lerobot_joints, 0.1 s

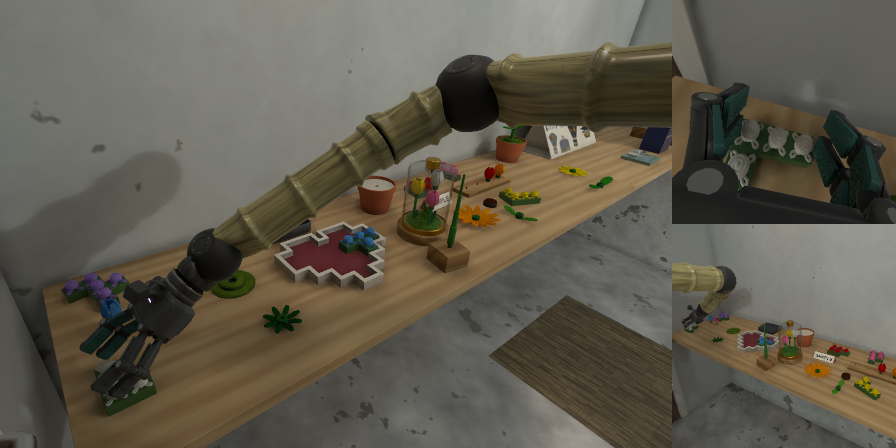R joints 81 6 62 71 -20 -15 101, 797 309 57, 9 82 -57, 99 -11 0, 78. Torso joints 744. Base. Camera 261 361 555, 62 -62 -49, -69 -72 3
{"j1.pos": 80.6, "j2.pos": 6.3, "j3.pos": 62.0, "j4.pos": 71.0, "j5.pos": -20.1, "j6.pos": -14.9, "j7.pos": 101.4, "grip.pos": 69, "t1.pos": 744.1, "forward.pos": 0.0, "left.pos": 0.0, "turn_left.pos": 0.0}

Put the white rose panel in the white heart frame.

{"j1.pos": 80.9, "j2.pos": 6.3, "j3.pos": 61.9, "j4.pos": 71.2, "j5.pos": -20.0, "j6.pos": -14.7, "j7.pos": 101.5, "grip.pos": 69, "t1.pos": 744.1, "forward.pos": 0.0, "left.pos": 0.0, "turn_left.pos": 0.0}
